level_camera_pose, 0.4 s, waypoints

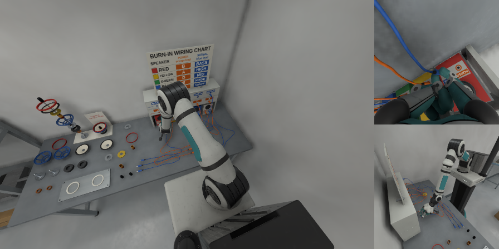R -188 872 637, -18 78 60, -23 -63 74, 25, tips 0 38 63, -17 12 77, 13 4 141, -8 6 141, 12 1 76. Base. Camera 918, 0 80 61, 100 0 0
R453718409482578560477437574025t500500500i500500500m500500500r500500500l500500500 B500500500

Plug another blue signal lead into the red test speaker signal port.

R453719410482578560477437574009t500497525i523486446m486498494r516496491l483503443
